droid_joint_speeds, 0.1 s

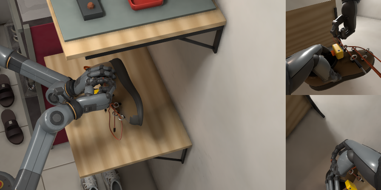R joints 19 50 -31 126 -7 -40 147, 613 -104 343, 57 82 -10, 82 -57 -1, 0, tips 17 39 107, 24 49 108, 6 45 64, -14 43 56. L joints 34 25 -50 76 -116 -47 154, 648 -54 230, 90 -43 -4, -4 1 -100, 58, tips 18 -9 124, 27 -81 125, 6 -85 125, -16 -88 121. Torso joints 654. Camera 324 -1005 1558, 25 53 -81, 93 -36 5

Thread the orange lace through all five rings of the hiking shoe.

[0.01, 0.00, -0.07, -0.04, 0.02, -0.02, 0.01, 1.00, 0.000, 0.000, 0.000, 0.000, 0.000, 0.000, 0.000, 0.000, 0.000, 0.000, 0.000, 0.000, 0.00, 0.00, 0.02, 0.06, 0.03, 0.05, -0.05, 0.56, 0.000, 0.000, 0.000, 0.000, 0.000, 0.000, 0.000, 0.000, 0.000, 0.000, 0.000, 0.000, 0.002]
